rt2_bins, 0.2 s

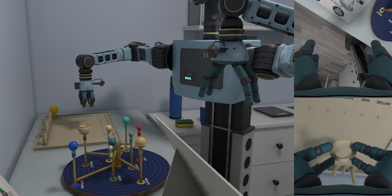R 277 -541 121, 0 0 -100, 38 93 0, 34, tips 19 -25 110, 19 25 111, -19 25 111, -19 -25 111. L 371 262 307, 0 0 -100, 0 -100 0, 112, tips 19 66 131, 19 -66 131, -19 -66 131, -19 66 131. Base. Camera 1007 615 448, -69 -70 -21, -71 70 0

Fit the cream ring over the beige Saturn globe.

0 148 166 131 129 127 152 210 128 128 128 128 128 128 128 128 128 128 128 128 128 128 128 128 128 128 0 128 128 128 128 128 128 128 128 128 128 128 128 128 128 128
